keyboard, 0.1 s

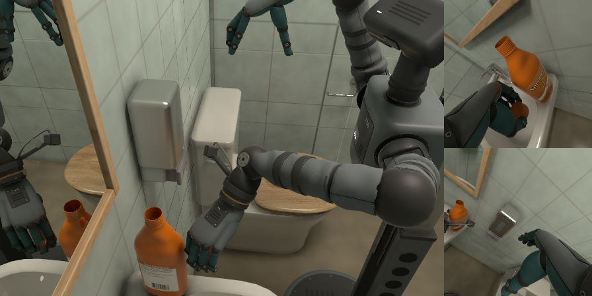R 79 324 718, 0 100 0, -99 0 12, 96, tips 15 -12 123, 21 106 124, 4 106 125, -13 107 122, -28 104 102. L -31 637 437, 0 100 0, 74 0 67, 31, tips 16 -25 124, 21 -71 126, 3 -71 126, -12 -63 122, -28 -66 109. Camera 1696, 0 64 77, 100 0 0

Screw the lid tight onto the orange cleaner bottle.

L> a1 r21 s2 e3 x15 thumb -1 2 1 index 0 -1 0 middle 0 -1 0
